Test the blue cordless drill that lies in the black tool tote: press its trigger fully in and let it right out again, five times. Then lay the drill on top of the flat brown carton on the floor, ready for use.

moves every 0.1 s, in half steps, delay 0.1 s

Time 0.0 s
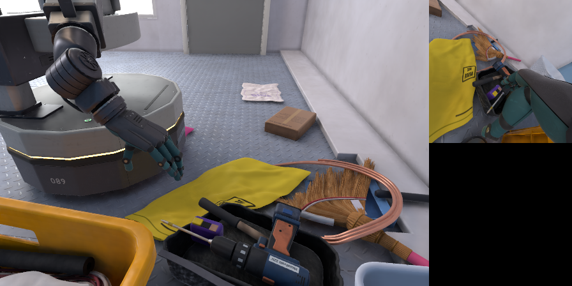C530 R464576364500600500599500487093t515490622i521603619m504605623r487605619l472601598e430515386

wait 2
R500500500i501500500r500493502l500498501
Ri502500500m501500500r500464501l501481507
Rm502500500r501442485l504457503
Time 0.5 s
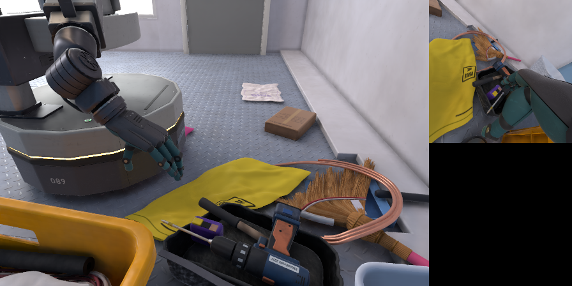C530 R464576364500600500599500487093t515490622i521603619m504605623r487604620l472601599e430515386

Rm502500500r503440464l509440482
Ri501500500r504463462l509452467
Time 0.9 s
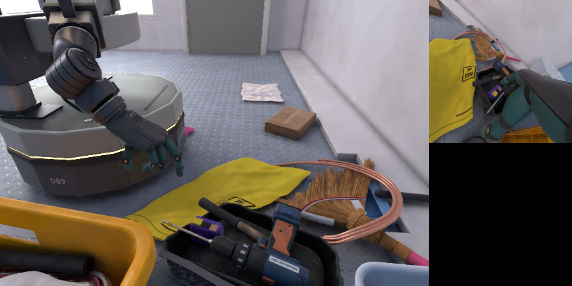C530 R464576364500600500599500487093t515490622i523603619m506605623r490536591l479539587e430516386

Rr500499495l502499498
R513500494r500499497l501499497
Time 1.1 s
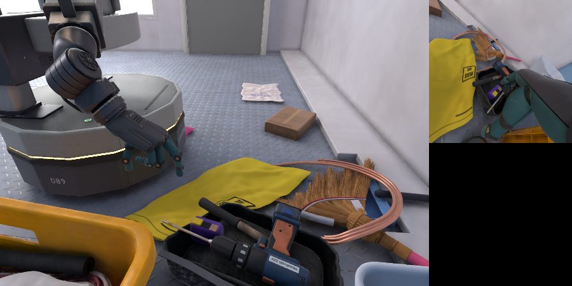C530 R464576364500600500599500487093t515490622i524603619m506605623r491532581l481533574e430516386

R530500487498502501500
R549500477498504504500l501500498
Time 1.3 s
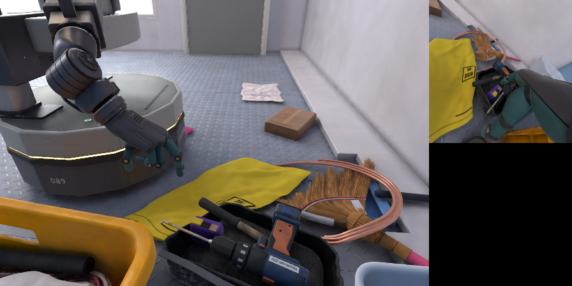C530 R465576364500600500599500487093t515490622i524603619m506605623r491532580l481533573e431516386

R567500470496506505500l501500499
R583504462493508504500
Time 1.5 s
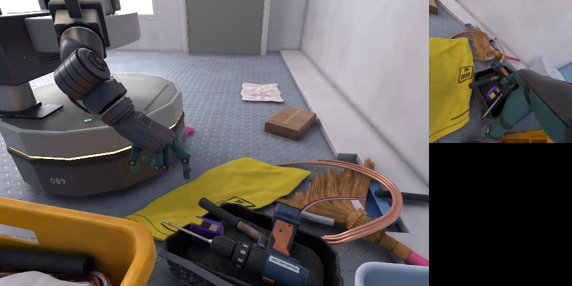C530 R469576362499600500599501486093t515490622i524603619m506605623r491531578l481532571e435516384

R592508458493508504500
R597512454493508504500
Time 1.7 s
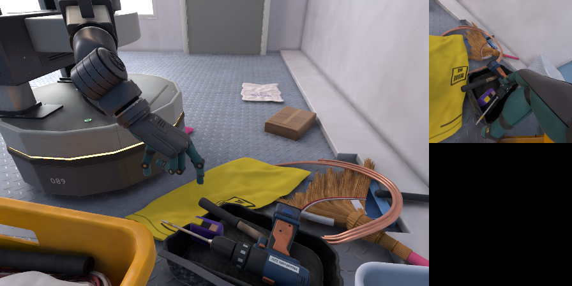C530 R478576357497600498598503483093t515490622i524603619m506605623r491531578l481532571e443516381

R597514454493508504500
R597516454493508504500
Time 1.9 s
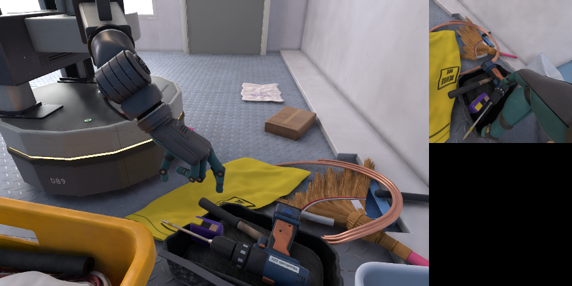C530 R487577352495600496598505480093t515490622i524603619m506605623r491531578l481532571e453517378

R597520454493508504500
R594520457493508504500
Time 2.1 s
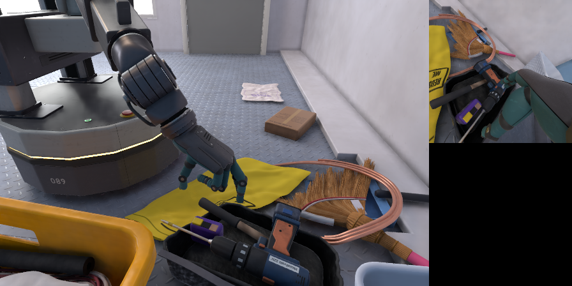C530 R497579348492600494597506477093t515490622i524603619m506605623r491531578l482532571e463518374

R587518461493506504500
R574516467495506503500
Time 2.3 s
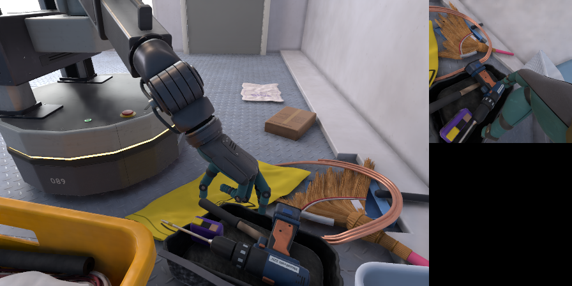C530 R507581343490599493596508474093t515490622i524603619m506605623r491531578l482532571e473520370

R563514472497506502500
R549510477497504502500
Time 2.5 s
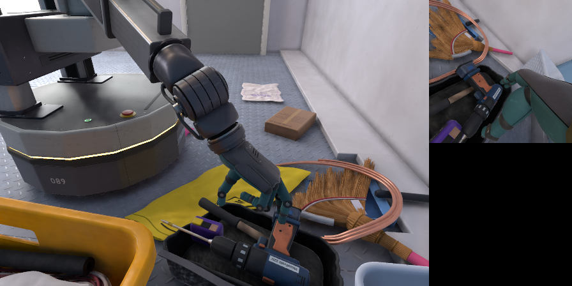C530 R515583339488599492596509472093t515490622i524603619m506605623r491531578l482532571e481522367

R537506483497502502500
R522504490
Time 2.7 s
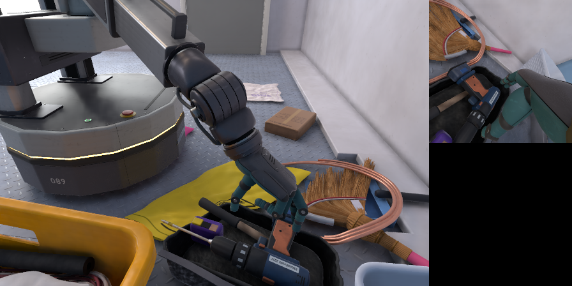C530 R520584337487599491595510471093t515490622i524603619m506605623r491531578l482532571e486523365

hold
hold
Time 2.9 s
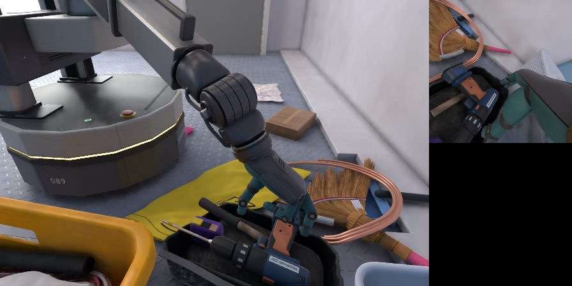C530 R523584335486599490595510470093t515490622i524603619m506605623r491531578l482532571e489523364

R503502501
R509514503
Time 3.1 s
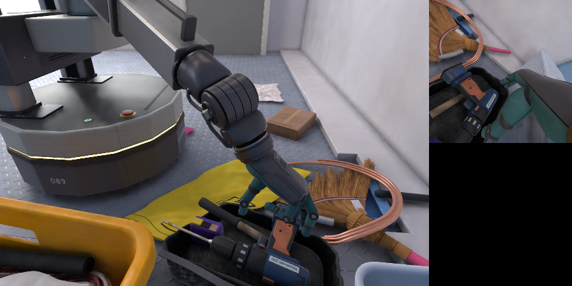C530 R523585335487599490595510470093t515490622i524603619m506605623r491531578l482532571e489523364

R516530509497500499500
R523544513496500501500
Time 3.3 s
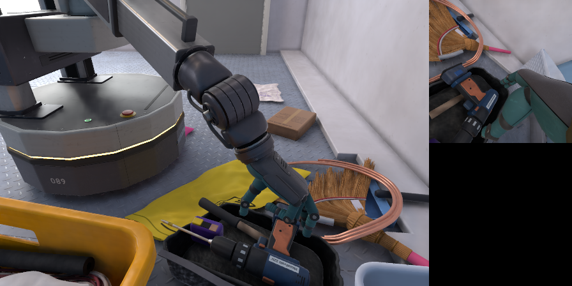C530 R524586335487599490595510470093t515490622i524603619m506605623r491531578l482532571e490524364

R528554517
R528560517497500502500
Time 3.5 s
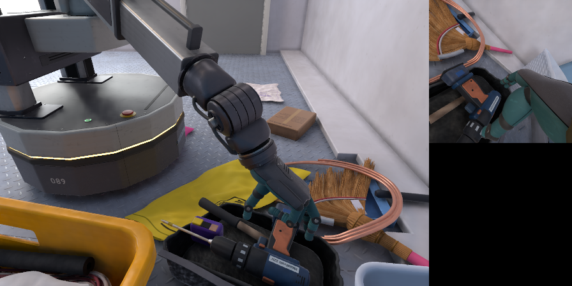C530 R526590337487598489595509470093t515490622i524603619m506605623r491531578l482532571e492528366

R526562517
R514556510
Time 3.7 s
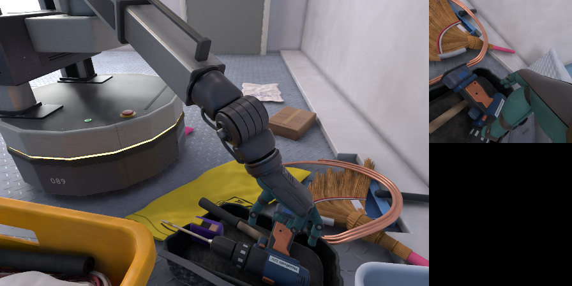C530 R529596338486598488595510470093t515490622i524603619m506605623r491531578l482532571e495534368

R503550505
R498540504
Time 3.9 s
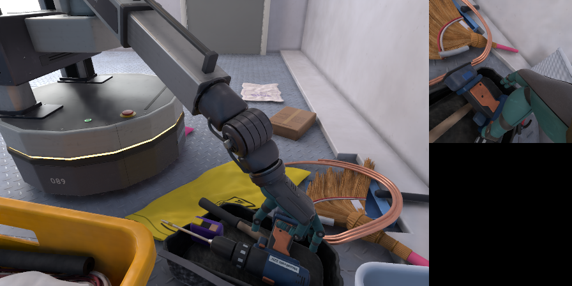C530 R531602339485598487595510470093t515490622i524603619m506605623r491531578l482532571e497539369

R497534502
R498526501
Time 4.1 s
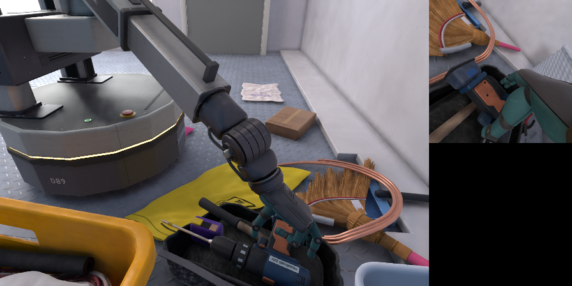C530 R531607340486598487595510470093t515490622i524603619m506605623r491531578l482532571e497543369

R498518501
R498510501
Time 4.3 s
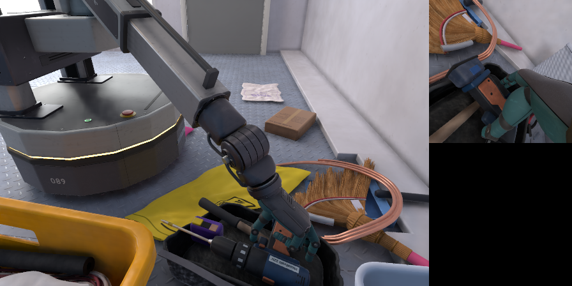C530 R530610340486598487595510470093t515490622i524603619m506605623r491531578l482532571e497546369

hold
R500500500
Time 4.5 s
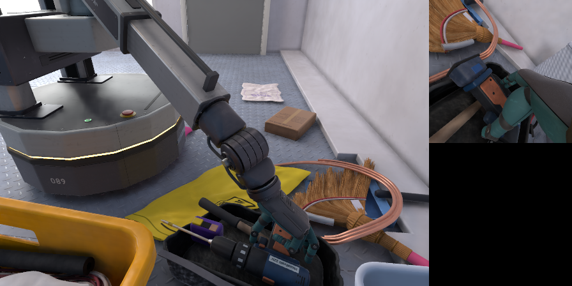C530 R530611340486598487595510470093t515490622i524603619m506605623r491531578l482532571e496547369

hold
hold
R497500502
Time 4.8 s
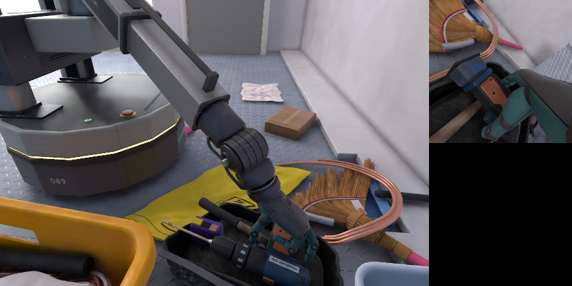C530 R530611340486598487595510470093t515490622i524603619m506605623r491531578l482532571e496547369

R492498503
hold
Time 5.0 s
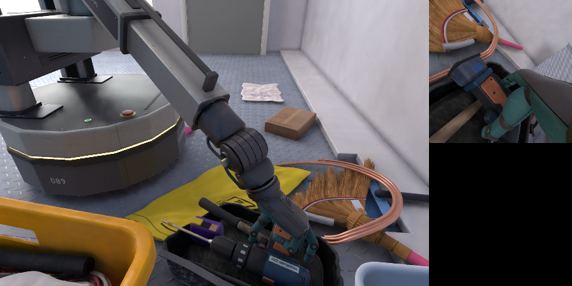C530 R530611340486598487595510470093t515490622i524603619m506605623r491531578l482532571e496547369

hold
hold
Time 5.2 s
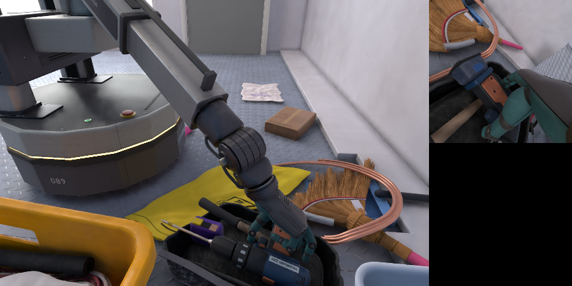C530 R529611340486598487595510470093t515490622i524603619m506605623r491531578l482532571e495547369

Rt500504500i500497501m500497500
Rt500507500i500494502m500493500
Rt500510500i500492503m500490500
Rt500510500i500492502m500489500
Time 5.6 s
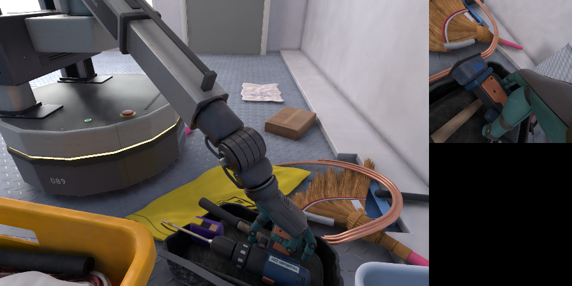C530 R529611340486598487595510470092t515494622i524600620m506602623r491531578l482532571e495547369

Rt500511500i500491502m500489500
Rt500499500i500490501m500489500
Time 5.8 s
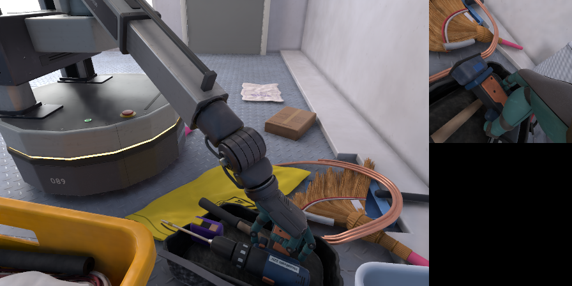C530 R529611340486598487595510470081t515499622i524595622m506595623r491531578l482532571e495547369

Ri500495501m500489500
Rt500507501i499500500m501500500r500500499
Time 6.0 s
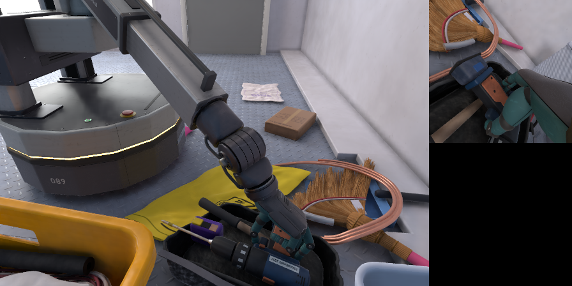C530 R529611340486598487595510470075t515500622i524592622m506588623r491531578l482532571e495547369

Rt501519500i499499500m500499499r500499496l501500497
Rt501528499i499492501m500494499l502499496
